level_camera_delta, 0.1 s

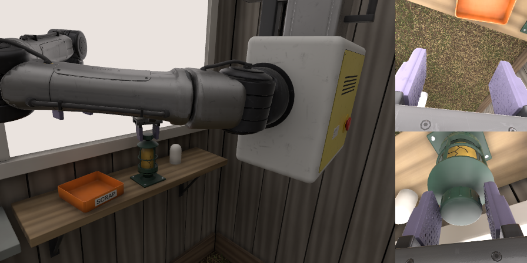R -166 288 871, 0 100 0, -86 0 -50, 49. L -329 163 665, 0 100 0, 59 0 81, 71. Base. Camera 464, 2 29 96, 100 -6 0

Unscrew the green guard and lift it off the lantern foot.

R500500500500558500500 L500500500 B500500500
